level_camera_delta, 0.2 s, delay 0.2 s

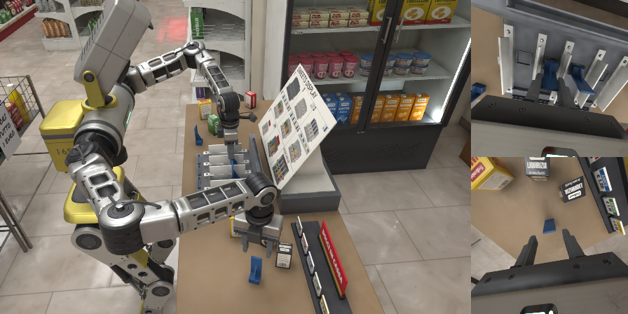R 49 722 552, 0 100 0, 95 0 -31, 50. L -24 750 1004, 0 100 0, 9 0 -100, 29. Base. Camera 844, -1 61 79, 100 1 0

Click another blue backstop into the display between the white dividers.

L500510500500500500471 B500500500
